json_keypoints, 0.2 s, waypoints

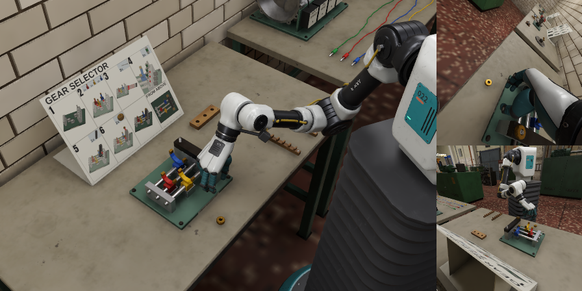R 436 -255 948, 0 -1 -100, 85 53 -1, 39, tips 15 20 124, 24 74 125, 6 74 125, -10 40 66, -21 40 59. Base. Camera 741 514 1954, -26 -65 -72, -93 36 1
{"arm": {"points": [436.5, -254.6, 1068.3, 411.0, -270.8, 948.5, 461.0, -239.7, 948.2], "thumb": [14.9, 19.9, 124.1], "index": [23.5, 73.8, 125.4], "middle": [5.9, 73.7, 125.5], "ring": [-10.2, 40.2, 65.7], "little": [-21.2, 39.5, 59.1]}, "base": [0.0, 0.0, 0.000]}

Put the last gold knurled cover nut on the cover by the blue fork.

{"arm": {"points": [450.5, -196.5, 1022.5, 428.9, -217.7, 902.7, 471.0, -176.2, 902.3], "thumb": [15.0, 20.1, 124.1], "index": [23.5, 73.8, 125.3], "middle": [5.9, 73.8, 125.5], "ring": [-10.3, 40.0, 65.7], "little": [-20.9, 39.6, 59.2]}, "base": [0.2, 0.1, 0.000]}
